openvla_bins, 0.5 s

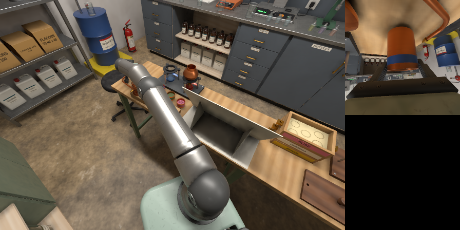R -257 -330 1009, 10 -25 96, -99 -9 8, 79. Base. Head -21 53. Camera 704, 0 -60 -80

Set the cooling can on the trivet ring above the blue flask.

147 112 104 128 132 134 159 128 128 128 128 128
